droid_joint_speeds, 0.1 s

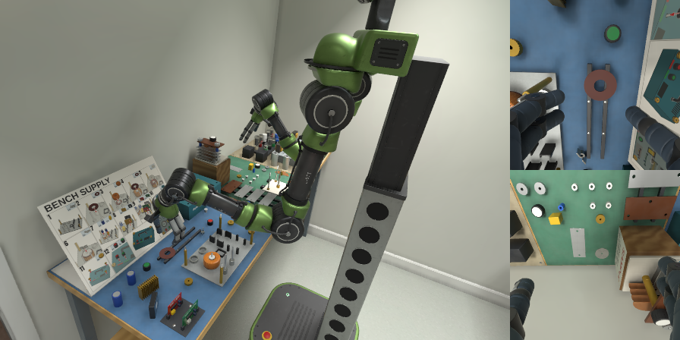R joints -5 12 128 -47 -110 -110, 535 -265 1063, 37 -3 -93, -6 100 -6, 126, tips 0 -75 146, 12 74 147, -12 74 147. L joints 27 1 113 19 -80 152, 484 387 899, -1 0 -100, 100 -6 -1, 64, tips 0 41 145, 12 -40 147, -12 -40 146. Torso joints 648. Base. Camera -70 938 1556, 37 -81 -46, -88 -46 9

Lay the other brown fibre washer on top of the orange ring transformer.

[0.00, 0.00, 0.00, 0.00, 0.00, 0.00, 0.00, 0.000, 0.000, 0.000, 0.000, 0.000, 0.000, 0.000, 0.000, 0.000, 0.00, -0.02, -0.11, -0.02, 0.14, 0.04, 0.49, 0.000, 0.000, 0.000, 0.000, 0.000, 0.000, 0.000, 0.000, 0.000, 0.000, 0.000, 0.000, 0.00]
